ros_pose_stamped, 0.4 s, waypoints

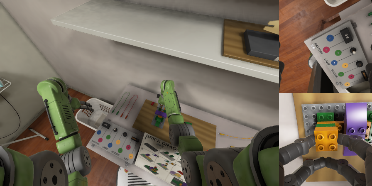R 541 -206 93, -1 0 -100, -89 46 1, 24, tips 18 -19 146, 18 22 146, -18 4 140, -18 -5 141. L 409 338 283, 0 0 -100, 54 -84 0, 126, tips 18 74 147, 18 -74 147, -18 -74 147, -18 74 147. Base. Camera 104 -3 901, 58 -3 -81, -5 -100 0
right_pose: {position: {x: 0.5408, y: -0.2062, z: 0.0932}, orientation: {x: 0.521, y: -0.853, z: -0.001, w: 0.005}}
right_gripper: {position: 0.0244}
right_thumb: {thumb_x: 0.0180, thumb_y: -0.0186, thumb_z: 0.1460}
right_index: {index_x: 0.0184, index_y: 0.0218, index_z: 0.1463}
right_middle: {middle_x: -0.0184, middle_y: 0.0044, middle_z: 0.1404}
right_ring: {ring_x: -0.0184, ring_y: -0.0052, ring_z: 0.1409}
left_pose: {position: {x: 0.4090, y: 0.3379, z: 0.2831}, orientation: {x: 0.960, y: 0.279, z: 0.000, w: 0.001}}
left_gripper: {position: 0.1261}
left_thumb: {thumb_x: 0.0184, thumb_y: 0.0740, thumb_z: 0.1466}
left_index: {index_x: 0.0184, index_y: -0.0741, index_z: 0.1465}
left_middle: {middle_x: -0.0184, middle_y: -0.0741, middle_z: 0.1465}
left_ring: {ring_x: -0.0184, ring_y: 0.0741, ring_z: 0.1465}
base: {forward: 0.0000, left: 0.0000, turn_left: 0.000}

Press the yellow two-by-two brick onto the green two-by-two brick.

right_pose: {position: {x: 0.5387, y: -0.2056, z: 0.0784}, orientation: {x: 0.522, y: -0.853, z: -0.003, w: 0.006}}
right_gripper: {position: 0.0093}
right_thumb: {thumb_x: 0.0182, thumb_y: 0.0128, thumb_z: 0.1288}
right_index: {index_x: 0.0184, index_y: -0.0241, index_z: 0.1187}
right_middle: {middle_x: -0.0184, middle_y: -0.0209, middle_z: 0.1237}
right_ring: {ring_x: -0.0184, ring_y: 0.0207, ring_z: 0.1241}
left_pose: {position: {x: 0.4098, y: 0.3377, z: 0.2828}, orientation: {x: 0.960, y: 0.279, z: 0.000, w: 0.001}}
